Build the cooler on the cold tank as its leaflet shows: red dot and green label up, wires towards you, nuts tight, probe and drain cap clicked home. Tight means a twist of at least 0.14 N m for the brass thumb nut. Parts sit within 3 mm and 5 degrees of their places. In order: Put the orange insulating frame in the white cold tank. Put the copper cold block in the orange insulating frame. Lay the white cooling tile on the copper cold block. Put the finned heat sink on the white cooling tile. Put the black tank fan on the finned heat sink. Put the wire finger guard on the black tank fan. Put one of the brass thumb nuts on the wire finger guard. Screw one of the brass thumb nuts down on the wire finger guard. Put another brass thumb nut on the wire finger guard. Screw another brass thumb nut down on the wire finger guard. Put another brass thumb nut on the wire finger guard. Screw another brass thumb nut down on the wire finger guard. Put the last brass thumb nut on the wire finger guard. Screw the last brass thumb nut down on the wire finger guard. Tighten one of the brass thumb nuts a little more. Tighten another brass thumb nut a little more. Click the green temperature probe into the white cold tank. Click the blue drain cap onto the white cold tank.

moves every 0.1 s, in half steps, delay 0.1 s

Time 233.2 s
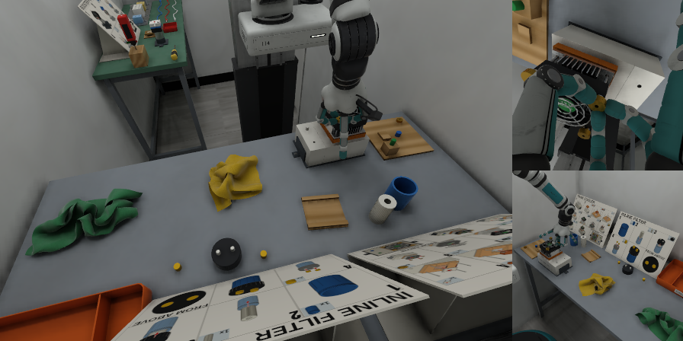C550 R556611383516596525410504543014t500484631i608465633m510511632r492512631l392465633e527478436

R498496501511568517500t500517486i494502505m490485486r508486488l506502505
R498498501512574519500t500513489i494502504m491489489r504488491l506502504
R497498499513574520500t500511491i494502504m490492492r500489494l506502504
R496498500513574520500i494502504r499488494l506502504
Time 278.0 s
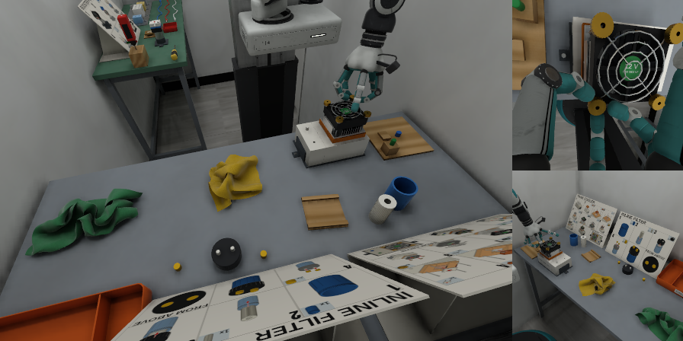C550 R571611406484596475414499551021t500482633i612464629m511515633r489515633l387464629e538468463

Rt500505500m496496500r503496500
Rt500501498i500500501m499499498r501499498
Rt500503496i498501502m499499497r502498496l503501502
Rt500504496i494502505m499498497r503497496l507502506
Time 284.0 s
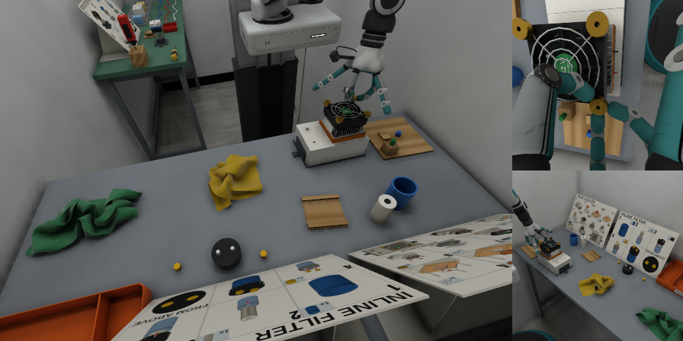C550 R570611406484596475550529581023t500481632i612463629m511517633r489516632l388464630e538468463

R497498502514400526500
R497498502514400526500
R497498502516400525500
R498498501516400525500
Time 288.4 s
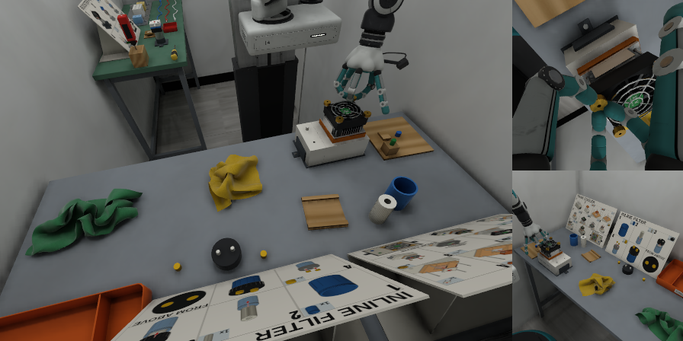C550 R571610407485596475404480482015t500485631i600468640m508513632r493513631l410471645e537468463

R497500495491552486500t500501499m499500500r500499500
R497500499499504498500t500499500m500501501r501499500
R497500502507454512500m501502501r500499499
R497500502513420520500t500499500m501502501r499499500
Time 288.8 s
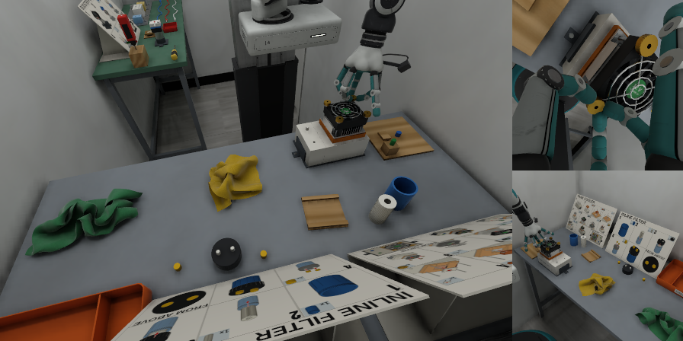C550 R570610406484595475402481490016t500483632i600468640m508513632r492514632l410471645e537468463

R498500501515408524500m501502500r499500499
R497500502516406525500t500498499m502502500r499501499
R496498500514406526500m501502500r500502499
R497498499513406525500
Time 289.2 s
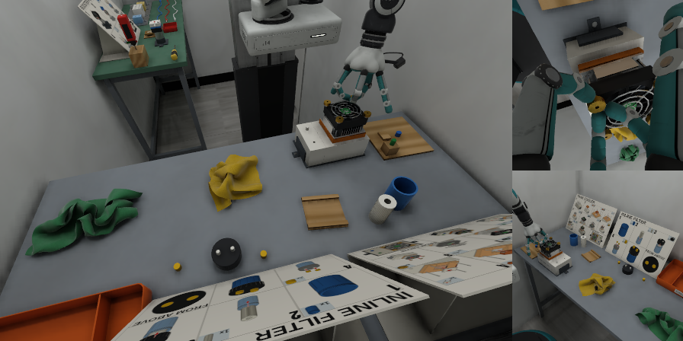C550 R570611406484595475436471429020t500481631i600468640m510516633r491515631l410471645e538468463

R498498501515406524500r500501500
R497498502516406525500
R498498501516406525500
R498498501514416522500t500501502i512496489m500497500r498499502l477493484
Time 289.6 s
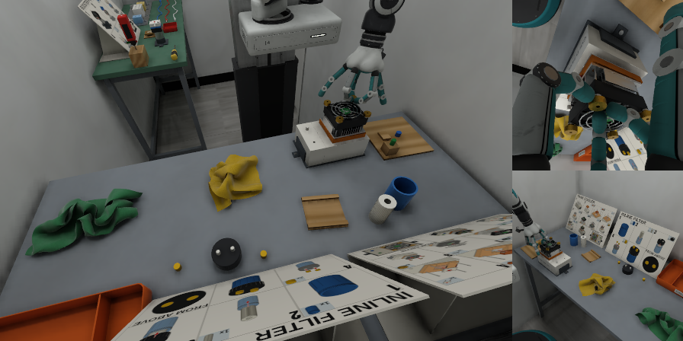C550 R570611406484596475502475403021t500481631i600468640m510516633r491516631l410471645e538468463

R498498501507452512500t500503502m498495500r500497502
Rt500504502m498495500
Rt500499500r502496500
Rt500502498i502499499m499498498r500499499l498499498
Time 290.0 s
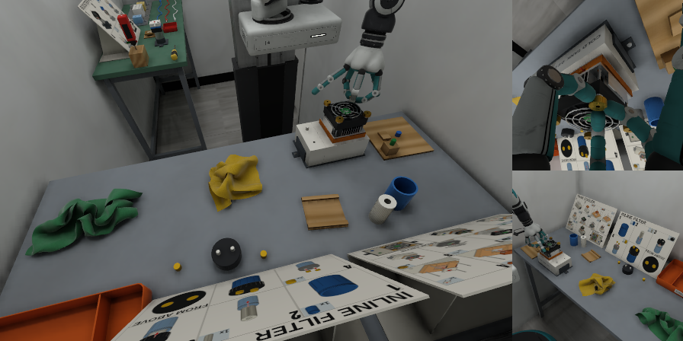C550 R570610406484596475523479405017t500482633i612464630m509513634r491513633l388464630e537468463

R497500499t500504496i499500501m498496496r501498497l503501503
Rt500507495i495501504m497495495r502497496l506502505
Rt500510493i494502505m495493493r504494495l506502505
Rt500515489i494502505m492488489r507490491l506502505
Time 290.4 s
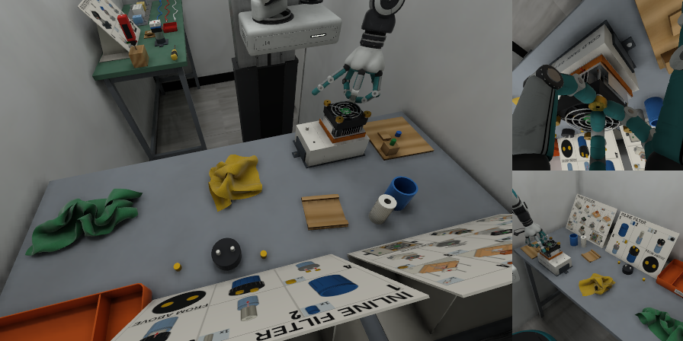C550 R570611406484596475523479405015t500483631i609464632m508512632r491512631l393465634e538468463

R498498501498510497500t500518485i494502505m490485485r509487488l506502505
R498498501494538490500i494502505l506502504
R498498501489564483500t500517486i494502504m489484485r509488489l506502504
R497498499487576480500i494502504l506502504
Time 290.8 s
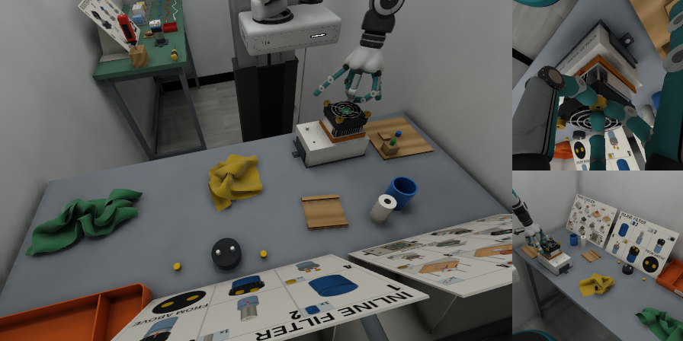C550 R570611406484595475497474403012t500485630i602467638m510511632r493512630l400467639e538468463

R499498498486580478500i494502504m487486485r507487490l507502504
R499498498488580477500t500516487i493502504m485487484r505487491l507502504
R501498497488578477500i493502504m483488483
R501498497486578478500i494502503l505502502
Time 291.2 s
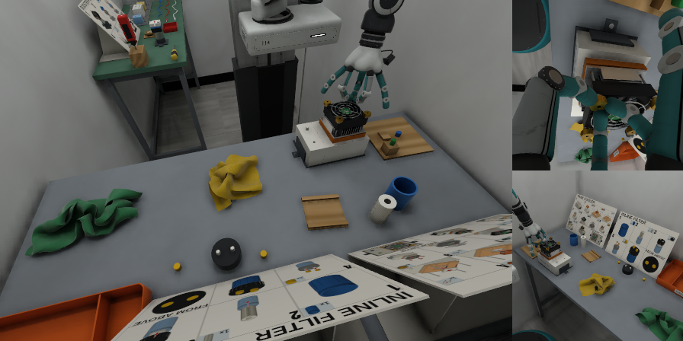C550 R570611406485596475441471424013t500486630i594469643m512509632r495512630l407470643e537468463

R501498497486580478500i495502502m482488483
R500498496486580478500
R498500497489580479500
R498500497488580477500
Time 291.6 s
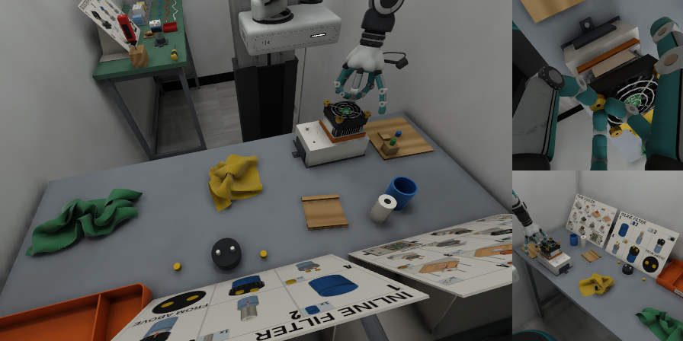C550 R570610407484595475407477472012t500485631i589471645m512509632r495512630l411471645e537468463

R500500496488570481500
R500500496493542488500t501517485m482490483l500500501
hold
Rt501517484m481490483r503486491
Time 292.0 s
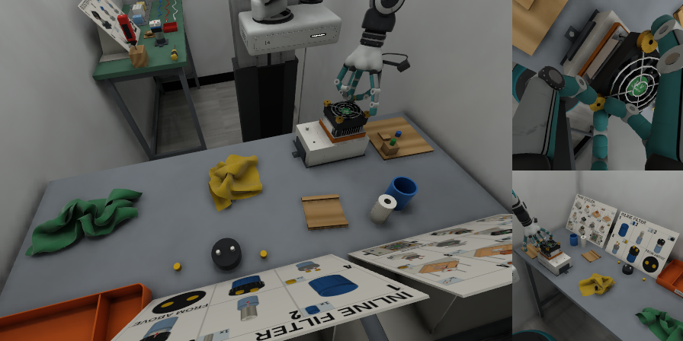C550 R570610407484595475401485505013t500485632i590470644m512509632r495513630l410471645e537468463

hold
Rt501512490i499501501m488491489r503491495
Rt500503498i500501500m497498498r501497499
R499500494503488501500t500499500i499500500m501500500r500500501
R497502495509450511500i500500499m500501500r500501500
R498502497514416522500t500499500i500499500m501501500
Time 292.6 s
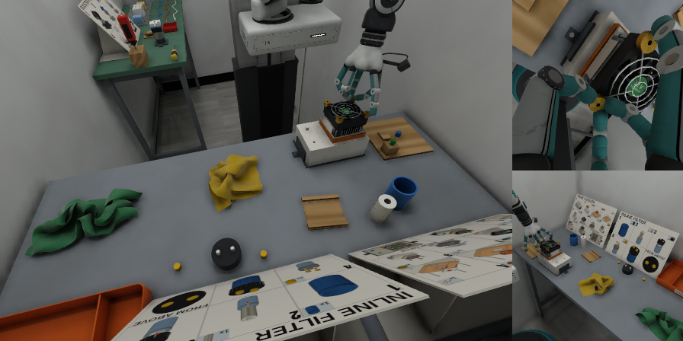C550 R570610406485595475401483497015t500483632i590470644m513509632r494513631l411471645e537467463

R498502497515400528500t500499500m501501500r500501500
R497500499517398527500i519495489m496502501r496500502l482494489
R497500502512430519500i523494485m494499501l477492484
R497500502504472507500
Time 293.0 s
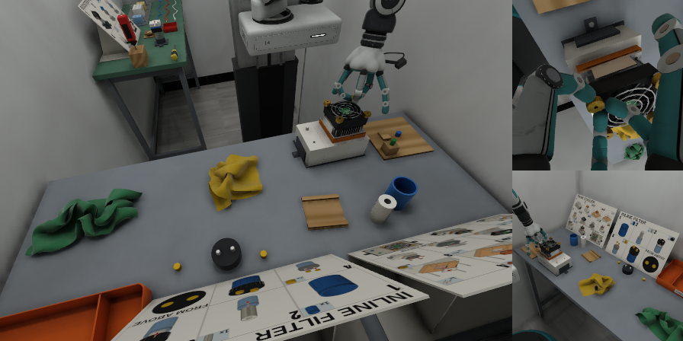C550 R571610406484596475431471434018t500482632i600467639m511511633r492514632l402468641e538468463

Rt500503498i508498494m498499498r500498499
R494500501499504498500t500510493i498501501m494493492r505492494l499500499
R494500501496526493500t500517487i495502505m491488486r509487488l504501503
R495498503491554486500t500519485i493502506m489486485r510486487l507502506
